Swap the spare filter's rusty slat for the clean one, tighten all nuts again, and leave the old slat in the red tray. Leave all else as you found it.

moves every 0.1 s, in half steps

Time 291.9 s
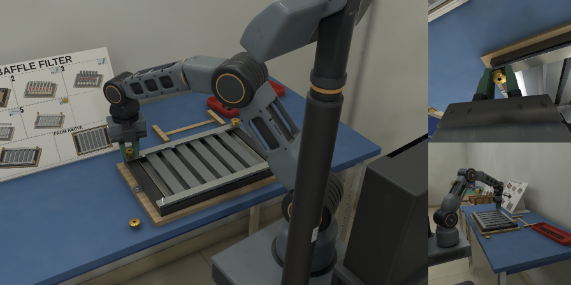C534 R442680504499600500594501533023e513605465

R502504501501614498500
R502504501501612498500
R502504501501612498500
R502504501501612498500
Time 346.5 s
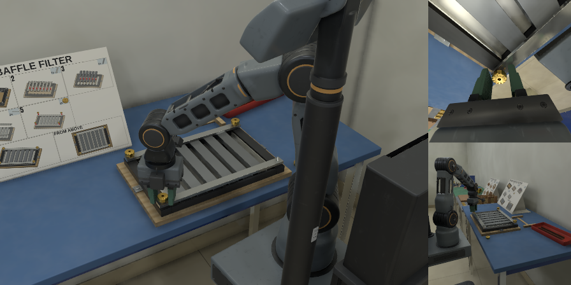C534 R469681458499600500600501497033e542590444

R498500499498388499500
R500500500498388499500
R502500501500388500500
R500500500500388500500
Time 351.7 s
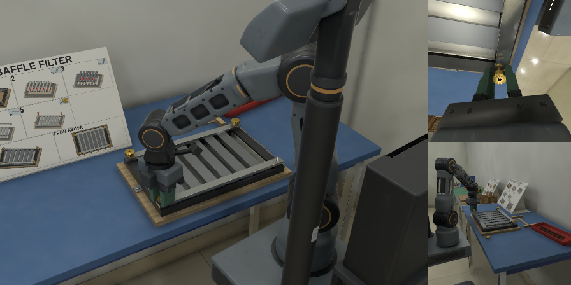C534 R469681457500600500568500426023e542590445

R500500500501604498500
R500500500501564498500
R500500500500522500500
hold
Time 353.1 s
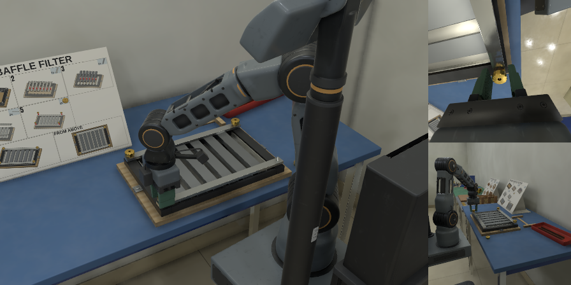C534 R469681457500600500556500417033e542590444

R500502500500386500500
R499500502498384499500
R500498500498384499500
R500500500500386500500
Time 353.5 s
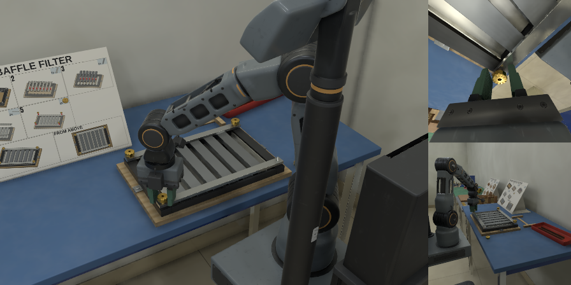C534 R469681458500600500599500490033e542590445

R500500500500386500500
R500500500498384499500
R500500500498384499500
R500500500498386501500
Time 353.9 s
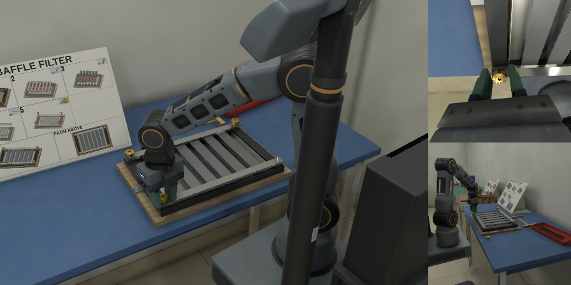C534 R469681457500600500572500570033e542590445

R500500500499386502500
R500500500500384500500
R500500500500384500500
R499500502500386500500
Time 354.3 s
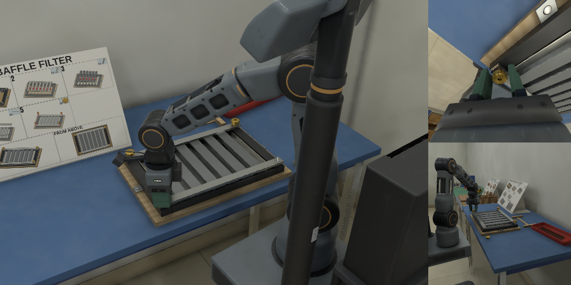C534 R469681457500600500493500600033e542590444

R500500500500386500500
R500500500498384499500
R500500500498384499500
R500500500500412500467
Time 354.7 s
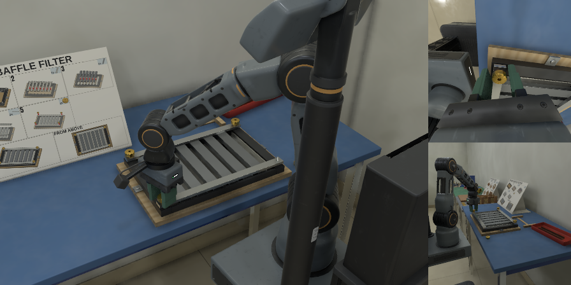C534 R469681458500600500419500558033e542590445

R500500500500458500500
hold
hold
hold
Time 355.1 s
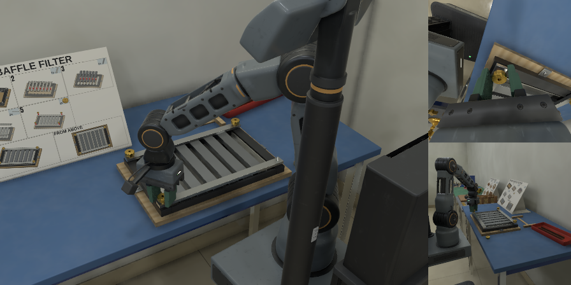C534 R469681458500600500409500542027e542590445

hold
hold
hold
R500498500500526500500
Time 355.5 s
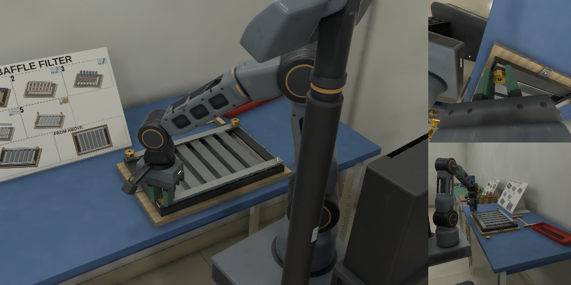C534 R469681458500600500411500545023e542590445

R500498500502572501500
R500500500502606501500
R500498500502616501500
R500498500502616501500
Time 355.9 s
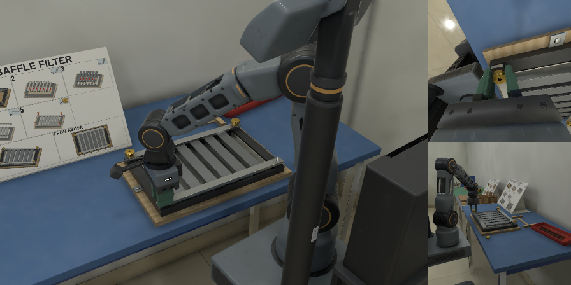C534 R469681457500600500468500595023e542590445

R500498500502616501500
R500500500502616501500
R500500500502616499500
R499500502502618499500
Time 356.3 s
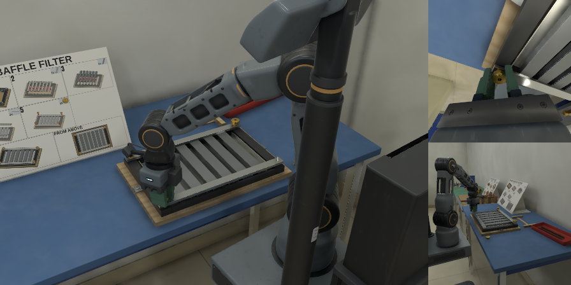C534 R469681457500600500552500585023e542590445

R499500502502618499500
R499498502502616499500
R499500502502616499500
R500500500502616499500
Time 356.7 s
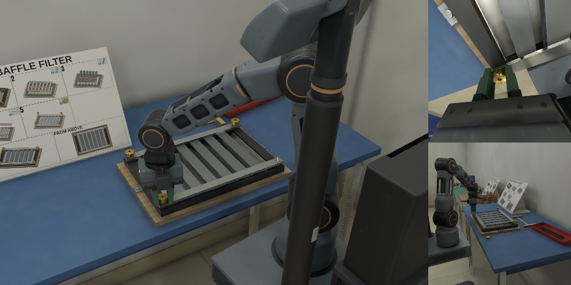C534 R469681457500600500599500513023e542590445

R500498500502616499500
R500498500502616499500
R499498502501618498500
R499498502501604498500
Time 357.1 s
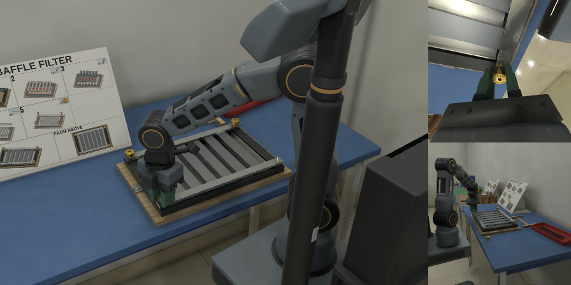C534 R469681457500600500580500440023e542590445

R502498501501576498500
R502498501500548500500
R500498500500522500500
hold
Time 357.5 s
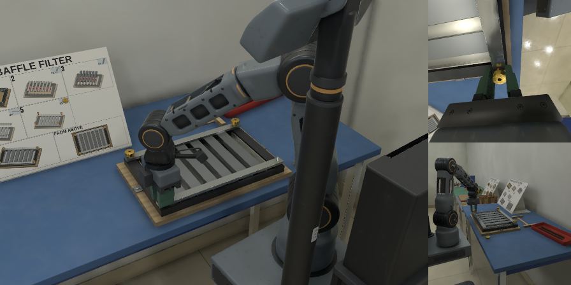C534 R469681457500600500552500415023e542590445

hold
R500498500500502500517
hold
hold
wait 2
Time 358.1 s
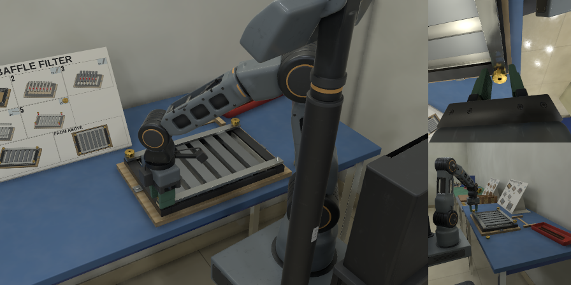C534 R469681457500600500552500415039e542590444

hold
R502498501
R502484501
R503466503500500500506
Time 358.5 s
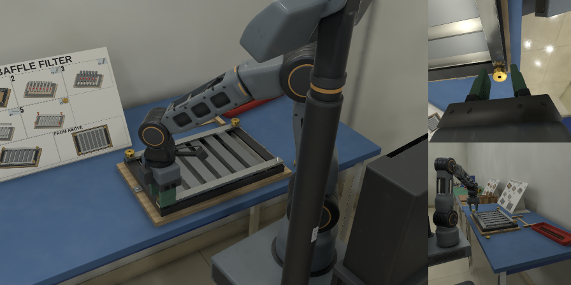C534 R469679458500600500552500414040e543590444

R520454512500494500500
R544452527500486500500
R577470545500478500500
R600490558501470498500
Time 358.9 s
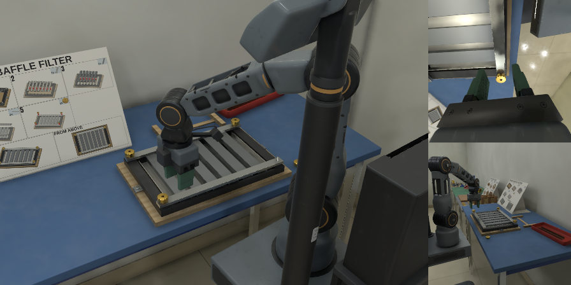C534 R481671465499600500562500422046e554589442

R609500562501466498500
R611502563500466500500
R610502565500466500500
R610500565501466498500
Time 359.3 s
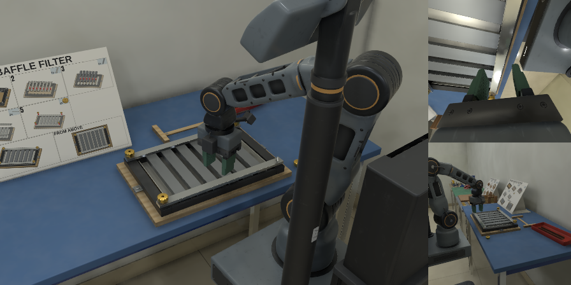C534 R505671479499600500580501440046e569591433

R610500565501466498500
R611502563501466498500
R610502565501466498500
R610500565501466498500
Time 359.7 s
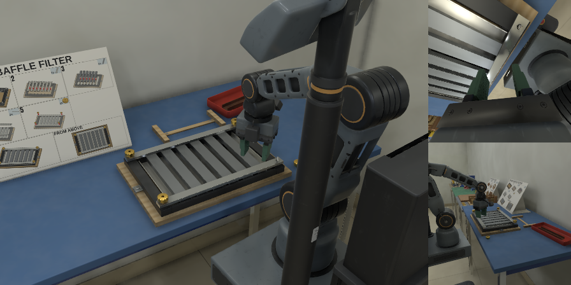C534 R530671493499600499593501462046e566592422

R612500565501466498500
R612502565502466499500
R607516564502468499500
R596530558501470498500
